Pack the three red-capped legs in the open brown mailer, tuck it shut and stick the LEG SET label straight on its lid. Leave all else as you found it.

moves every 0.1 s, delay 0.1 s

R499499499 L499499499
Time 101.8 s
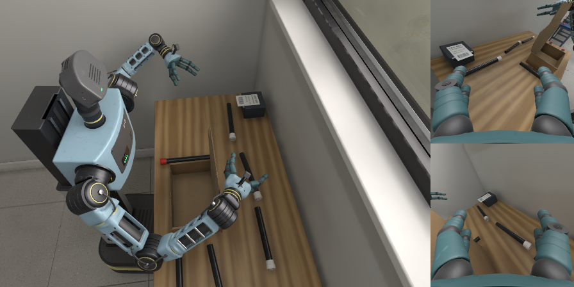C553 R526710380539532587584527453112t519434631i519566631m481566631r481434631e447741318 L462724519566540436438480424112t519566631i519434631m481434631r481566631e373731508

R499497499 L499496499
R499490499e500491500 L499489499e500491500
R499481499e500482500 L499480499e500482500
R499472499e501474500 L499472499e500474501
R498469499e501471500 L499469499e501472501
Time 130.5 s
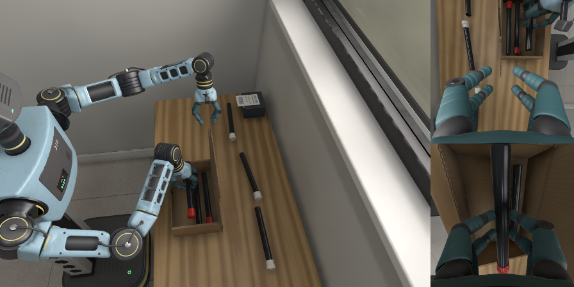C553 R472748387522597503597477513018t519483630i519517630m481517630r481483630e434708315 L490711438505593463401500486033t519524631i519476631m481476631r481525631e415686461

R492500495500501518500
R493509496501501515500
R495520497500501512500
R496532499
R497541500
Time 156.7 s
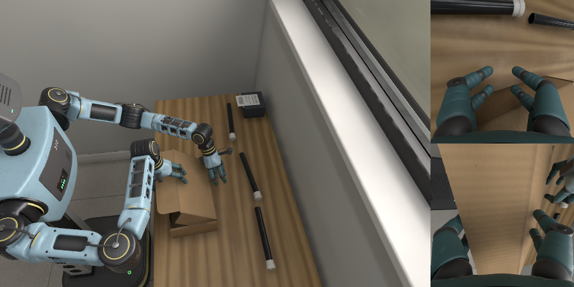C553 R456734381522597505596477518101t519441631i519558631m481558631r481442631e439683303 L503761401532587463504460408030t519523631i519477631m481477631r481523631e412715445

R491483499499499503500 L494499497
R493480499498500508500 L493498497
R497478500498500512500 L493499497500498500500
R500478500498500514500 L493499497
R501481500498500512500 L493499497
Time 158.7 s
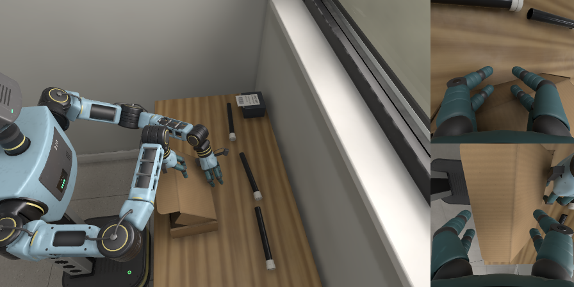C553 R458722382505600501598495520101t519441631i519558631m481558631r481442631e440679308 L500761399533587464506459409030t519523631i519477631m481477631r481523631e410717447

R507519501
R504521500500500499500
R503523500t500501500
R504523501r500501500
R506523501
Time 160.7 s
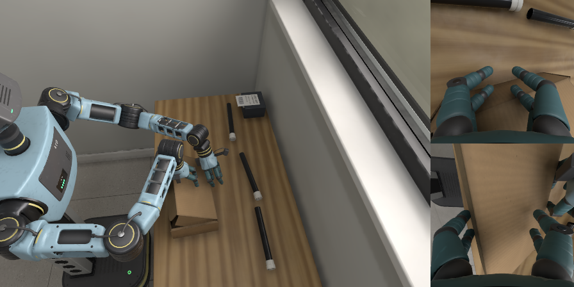C553 R466742384505600501598495520100t519442631i519558631m481558631r481442631e439687310 L500761399533587463506459409030t519523631i519477631m481477631r481523631e410717447

R500517500501500493500
R497518499502501491500
R496517499502501491500
R494515499502500492500 Lr500500499
R494511499501500496500r500505501
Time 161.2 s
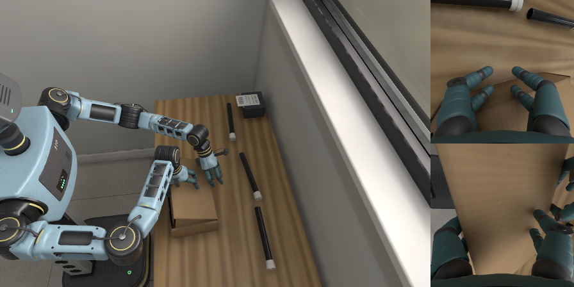C553 R466749384513599503597487520100t518442631i519558631m481558631r481442631e439690308 L500761399533587463506459409030t519523631i519477631m481477631r481523631e410717447

R494507499500500500500
R495504499500500502500 Lr500501500
R495503499500500503500r500504501
Ri500498501
Rm500496501r500503501
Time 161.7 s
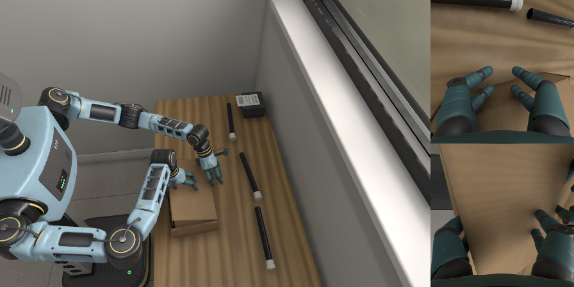C553 R464752383515599503597485521102t518443631i519561630m481561630r481443631e439691307 L500761399533587463506459409030t519523631i519477631m481477631r481523631e410717447

Rt500502500i500495502
Ri500494502m500494501
Ri500493502m500493502r500503501
Rm500492502
R498500499t500495500i500498502m500498502r500497501 L499498501t500506500i500494500m500494501r500507501
R495496496500500498500t500491501i500501503m500501503r500493501 L502494507t500507500i500493500m500492500r500510501
R491491492501501495500t500491500i500502502m500502502r500492500 L505488515m500491500r500507500
R480487490501501492500t500496500i500502502m500502502 L503479529r500503500
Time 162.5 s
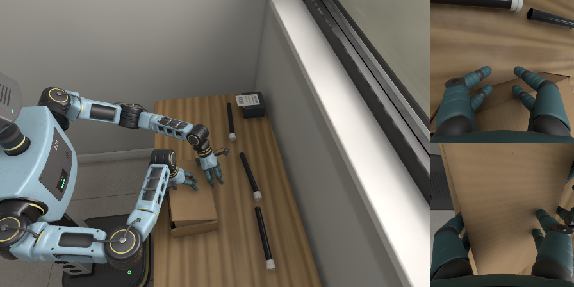C553 R464751383515599504597484521109t518438631i519562631m481563631r481439632e439691307 L500760399533587463506459409038t519528631i519473631m481473632r481528631e410717447

R469485489502501490500i500502500m500502500 L499472540501501500500i500498500m500499500e498488523
R460486489502500491500i500502499m500502499 L496472546504504498500m500501500r500499500e495488528
R457491490501500492500 L495478547507507496500m500502500e494488527
R462502492 L496487543511511494500
R471515494500500497500 L498494539514515493500
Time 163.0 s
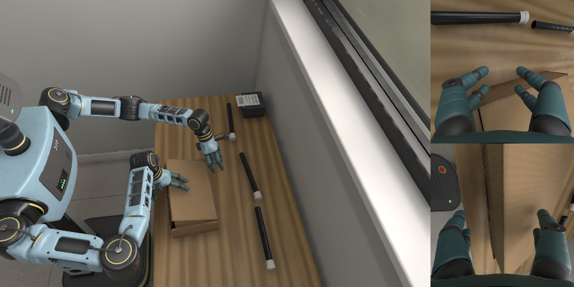C553 R451747379528596506594471519112t518433631i519565632m481565632r481433631e438689299 L500751416534588466501463407044t519530631i519470631m481469631r481530631e408712457

R480525496 L500499537516517492500
R487531497 L501501536517517491500
R491530498 L501502536517517491500
R493527498 L501502535517518491500
R495521498i500497501 L501502534517518491500
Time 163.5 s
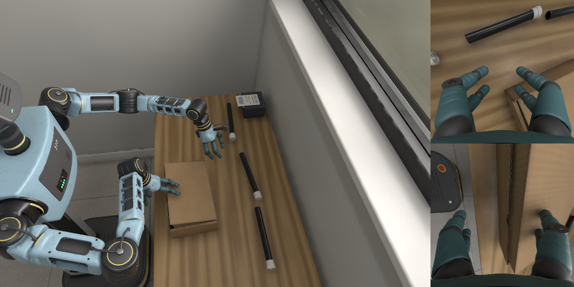C553 R445755378530595506593470519112t518433631i519568631m481568630r481433631e438693299 L500751429537590476479483404044t519530631i519470631m481470631r481530631e406711462

R496516499m500497501 L501502535517518491500
Ri500496501 L501503535517517491500
R498501499i500496501 L501503535517517491500
R499488499501500499500i500496501m500496501 L501503535517517491500
R501476498501500498500m500496502 L502503535517518491500
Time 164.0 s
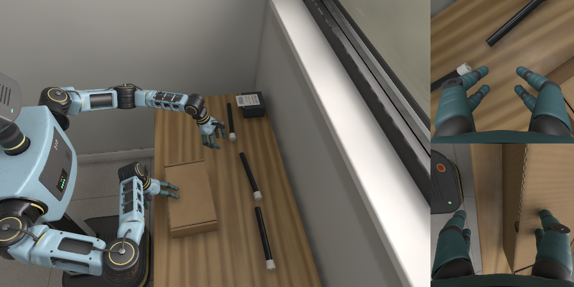C553 R444761377530595506593470519112t518433631i519568630m481568630r481433631e437695299 L501752444543589487456509411044t519530631i519470631m481470631r481530631e402709468

R507464493501499497500i500498501m500498501 L502503535517518491500
R515458487502499497500i500501500m500501500 L501504535517517491500
R526457476502498497500 L501504535517517491500
R537461467503498497500 L501504535517517491500
R546468459504497497500 L502504535517518491500e488496513
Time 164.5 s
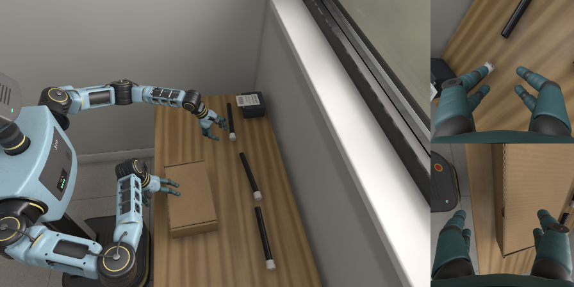C553 R448748374533594508592466520112t518433631i519565631m481565632r481433631e437689294 L502754458552586496439534429044t519530631i519470631m481470631r481530631e398709473

R551475455504497497500 L502504534517518491500e489496512
R554481452504497497500 L502504535517518490500e490497511
R556485451504497497500 L501504535517517490500e489497510
R556488450504497497500 L501505536517517490500
R557490450504497497500 L501505535517517491500
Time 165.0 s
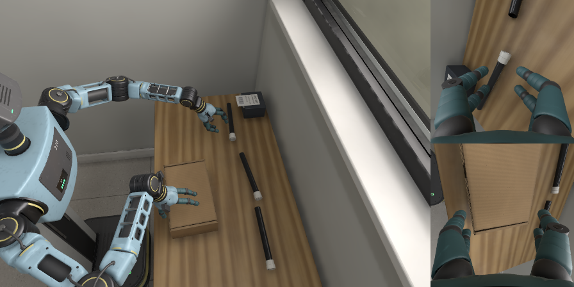C553 R471738356535592516590462522112t518433631i519566631m481565631r481433631e429683273 L503756474563578502430558458044t519530631i519470631m481470631r481530631e391707479

R557490450504497497500 L500505532516515492500
R557489450504497497500 L500503527514513493500
R555488451504497497500 L500502519509509495500
R552488454503498497500 L500500511505506497500
R541490463503498497500
